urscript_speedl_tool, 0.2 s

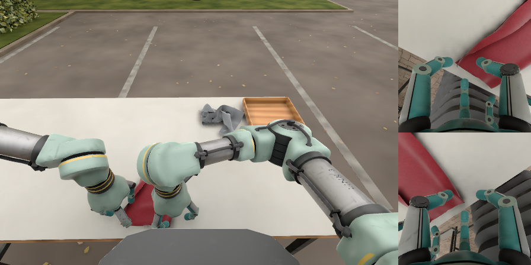R -66 525 205, 0 100 0, 34 0 -94, 51, tips 0 -34 147, 29 17 147, -29 17 146. L -214 529 215, 3 100 -1, 39 0 92, 52, tips 0 34 147, 29 -17 147, -29 -17 147. Base. Head 0 45. Camera 1397, 0 71 71, 100 0 0

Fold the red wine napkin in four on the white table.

speedl(in_tool([-0.053, -0.010, 0.022, 0.04, -0.01, -0.19]), a=5) # right
rq_move(164) # right
set_thumb([0.000, 0.000, 0.000]) # right
set_index([0.000, 0.000, 0.000]) # right
set_middle([0.000, 0.000, 0.000]) # right
speedl(in_tool([-0.002, -0.014, 0.018, 0.04, 0.10, 0.49]), a=5) # left
rq_move(162) # left
set_thumb([0.000, 0.000, 0.000]) # left
set_index([0.000, 0.000, 0.000]) # left
set_middle([0.000, 0.000, 0.000]) # left
set_base([0.000, 0.000, 0.00])
set_head([0.00, 0.00])
